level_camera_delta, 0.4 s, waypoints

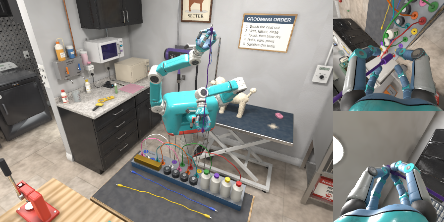R 204 119 991, 21 -74 -64, 83 48 -28, 7, tips 0 -5 122, 16 0 123, 0 15 123, -6 0 123. L 211 664 981, 0 80 -60, -70 43 57, 44, tips 0 29 123, 29 0 123, 0 -29 123, -28 0 123. Base. Camera 1923, 0 48 88, 100 1 0

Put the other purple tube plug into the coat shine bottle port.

R500500500500500500493t500508495i485499492m501487493r514500492 L499501503500500500489t500493500i494500500m500506500r507500499
